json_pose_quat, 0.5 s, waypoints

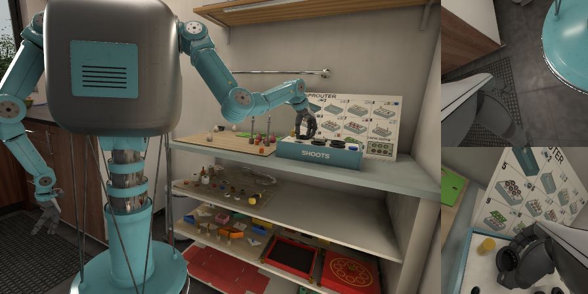R 109 -719 840, -1 0 -100, 38 -92 0, 48, tips 15 13 124, 24 76 125, 7 75 125. L 28 340 444, -54 17 -83, -84 -1 54, 96, tips 15 12 123, 21 -106 124, 4 -106 125. Base. Camera -840 -263 1007, 97 -9 -23, -9 -100 4
{"right": {"position": [0.109, -0.719, 0.840], "rotation": [0.001, -0.981, -0.194, 0.005], "gripper": 0.048, "thumb": [0.015, 0.013, 0.124], "index": [0.024, 0.076, 0.125], "middle": [0.007, 0.075, 0.125]}, "left": {"position": [0.028, 0.340, 0.444], "rotation": [0.142, 0.663, -0.689, -0.258], "gripper": 0.096, "thumb": [0.015, 0.012, 0.123], "index": [0.021, -0.106, 0.124], "middle": [0.004, -0.106, 0.125]}, "base": [0.000, 0.000, 0.000]}

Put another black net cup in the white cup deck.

{"right": {"position": [0.110, -0.719, 0.840], "rotation": [0.000, -0.981, -0.195, 0.005], "gripper": 0.057, "thumb": [0.015, 0.008, 0.124], "index": [0.024, 0.081, 0.125], "middle": [0.007, 0.081, 0.126]}}
